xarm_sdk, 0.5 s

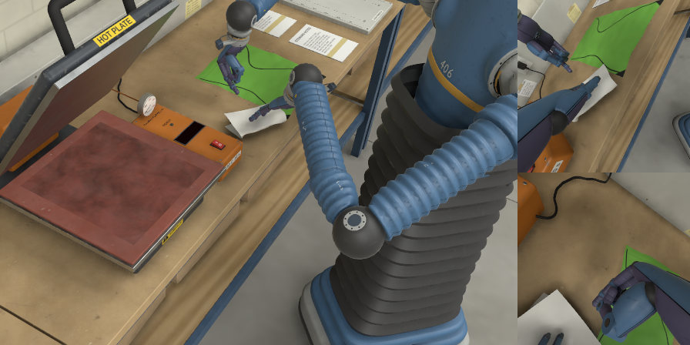R 540 -358 932, -22 50 -84, 34 -77 -54, 0, tips 22 47 90, 16 42 143, 7 34 80, -9 31 71. L 441 -155 906, -10 23 -97, -39 89 25, 31, tips 62 -120 84, 27 -161 111, 4 -172 117, -18 -163 112. Camera 1073 1242 2157, -27 -68 -68, -95 28 11
right.set_servo_cartesian([539.9, -358.3, 931.6, -147.1, -0.3, 23.8])
right.set_gripper_position(0)
right.move_thumb(22.1, 47.0, 90.2)
right.move_index(15.8, 42.4, 142.7)
right.move_middle(6.6, 34.4, 80.3)
right.move_ring(-8.6, 31.1, 70.6)
left.set_servo_cartesian([440.7, -155.2, 905.6, 165.5, -0.1, -156.3])
left.set_gripper_position(226)
left.move_thumb(61.6, -120.5, 83.8)
left.move_index(27.0, -160.6, 110.8)
left.move_middle(3.8, -172.1, 117.1)
left.move_ring(-18.3, -162.9, 112.4)

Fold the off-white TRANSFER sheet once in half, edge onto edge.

right.set_servo_cartesian([545.4, -326.4, 885.4, -147.1, -0.2, 23.8])
right.move_thumb(22.3, 47.6, 90.7)
right.move_index(15.3, 42.6, 142.6)
right.move_middle(6.6, 34.5, 80.2)
right.move_ring(-8.6, 31.1, 70.5)
left.set_servo_cartesian([440.9, -155.4, 905.5, 165.4, -0.1, -156.3])
left.move_thumb(61.7, -120.5, 83.8)
left.move_index(26.9, -160.9, 110.6)
left.move_middle(4.7, -171.6, 117.9)
left.move_ring(-18.3, -162.0, 112.3)
